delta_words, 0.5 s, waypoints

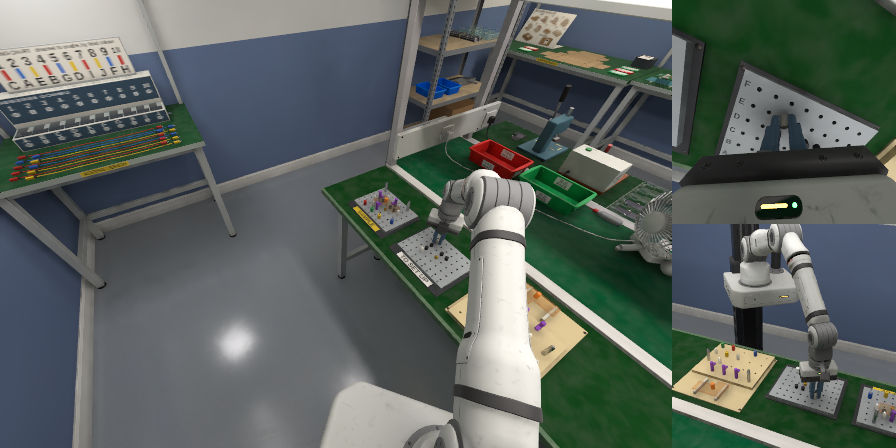R 376 767 661, 0 100 -1, 88 0 -48, 11. Base. Camera 1551, 0 72 70, 100 0 0

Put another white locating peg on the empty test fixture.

R up 2 tipaway 0 open 15 B500500500
